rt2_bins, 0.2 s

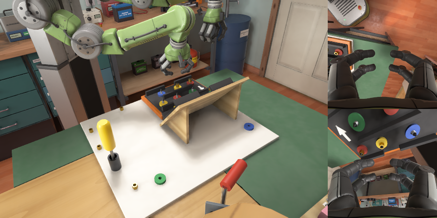R 390 19 108, -20 36 -91, -88 -48 0, 30, tips 18 -23 131, 18 23 131, -18 23 130, -18 -23 131. L 507 242 156, 0 0 -100, 51 86 0, 30, tips 18 23 131, 18 -23 131, -18 -22 130, -18 23 131. Base. Camera 637 -791 529, -29 76 -59, 95 31 -7

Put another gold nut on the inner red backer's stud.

0 128 126 128 128 128 128 194 128 128 128 128 128 128 128 128 128 128 128 128 128 127 128 128 128 128 195 128 128 128 128 128 128 128 128 128 128 128 128 128 136 120
